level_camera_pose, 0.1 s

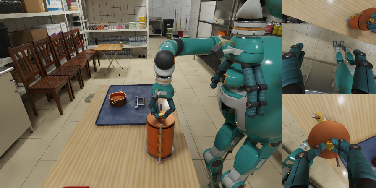R 73 399 581, -3 100 0, -90 -3 44, 11, tips 0 -15 145, 12 13 146, -12 13 146. L 229 205 380, 0 100 0, -24 0 97, 126, tips 0 75 145, 12 -74 147, -12 -74 147. Base. Camera 593, -1 46 89, 100 3 0
R518600395497600500410497544011t500500500i500500500m500500500 L557551345500600500476500597126t500500500i500500500m500500500 B500500500

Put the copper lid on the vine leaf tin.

R518602395497600500410497544000t500515493i500489495m500486494
